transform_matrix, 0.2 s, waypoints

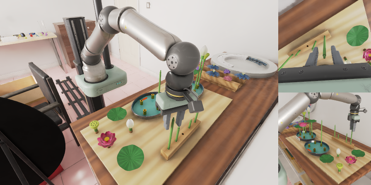R 712 -9 188, 0 0 -100, -36 -93 0, 34. Camera 894 -285 532, -65 50 -56, 62 78 -3
matrix: 0.934 -0.357 0.002 0.712 -0.357 -0.934 0.005 -0.009 0.000 -0.005 -1.000 0.188; gripper: 0.034

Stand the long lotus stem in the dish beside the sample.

gripper: 0.000
